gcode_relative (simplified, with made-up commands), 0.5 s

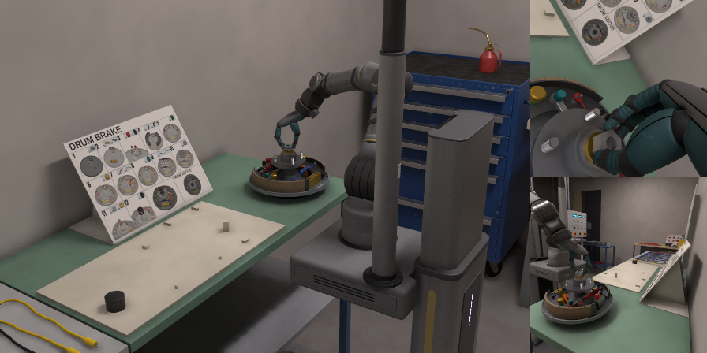R 464 -247 1006, -1 0 -100, 93 36 0, 19, tips 12 22 105, 20 53 105, 5 54 106. Base. Camera -596 1320 1689, 55 -74 -38, -81 -58 -3

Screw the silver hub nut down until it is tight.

G91 G1 X0.3 Y1.4 Z-2.1 A-0.2 B0.3 C-47.5 S1.8
M100 (thumb) 0.5 1.4 -0.3
M100 (index) 0.0 -1.2 -0.1
M100 (middle) -0.3 -1.3 -0.9
